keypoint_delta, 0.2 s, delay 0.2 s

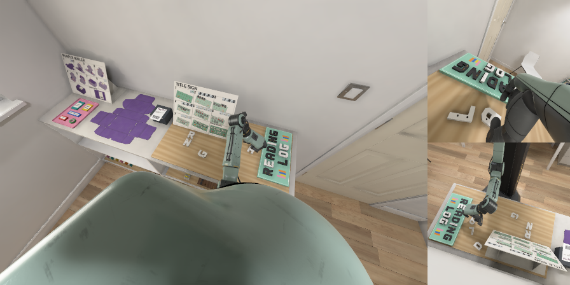R 249 775 456, 6 99 12, 90 0 -43, 27, tips 22 24 129, 22 88 130, 8 53 89, -13 49 79. Base. Head 41 58. Camera 843, 0 85 53, 100 0 0

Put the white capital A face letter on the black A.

R490543487520495528515495518t500500500i500500500m500500500r500500500 B500500500
